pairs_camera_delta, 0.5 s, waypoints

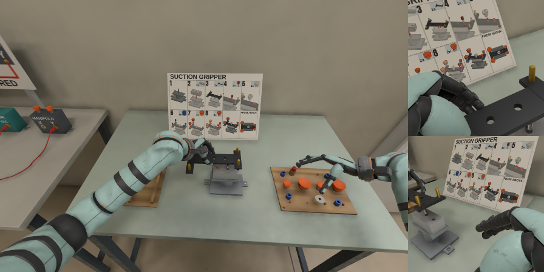R 315 120 558, -73 63 28, -29 -65 71, 81, tips 13 -10 103, 18 89 104, 3 90 105. L 25 72 638, 57 63 53, -7 68 -73, 35, tips 12 -14 105, 17 -62 105, 3 -62 105. Base. Camera 626, 0 -73 -68

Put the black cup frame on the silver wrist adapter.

R: position x=+0 y=+0 z=+0 thumb thumb_x=+0 thumb_y=+0 thumb_z=+0 index index_x=+0 index_y=+0 index_z=+0 middle middle_x=+0 middle_y=+0 middle_z=+0 | L: position x=+48 y=+16 z=-3 rotation rx=+0.0 ry=+0.1 rz=+0.0 grip=-15 thumb thumb_x=+2 thumb_y=-17 thumb_z=-3 index index_x=+0 index_y=+11 index_z=-2 middle middle_x=+0 middle_y=+6 middle_z=-1 | base forward=+0 left=+0 turn_left=+0.0
